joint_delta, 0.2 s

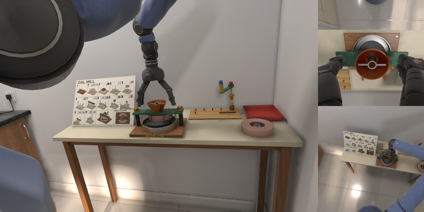R joints -12 121 -11 113 -56 19 78, 542 -677 156, 0 1 -100, 76 66 0, 151, tips 0 -87 177, 15 88 178, -15 87 178. Torso joints 676. Base. Camera -239 -252 428, 83 -46 -32, -52 -85 -12

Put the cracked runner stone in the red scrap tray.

R425509546413489577464501t500496499i500500500m500500500 B500500500
